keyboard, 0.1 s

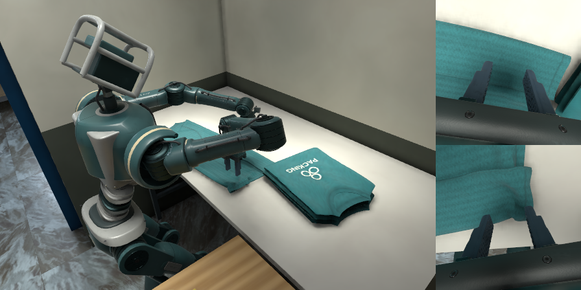R -7 758 1007, -1 100 0, 67 1 -74, 45. L 91 757 1178, 15 98 15, 68 1 -73, 43. Base. Camera 1640, -5 53 84, 100 9 0

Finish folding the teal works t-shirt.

R> a4 w4 B 0 -6 -0.1
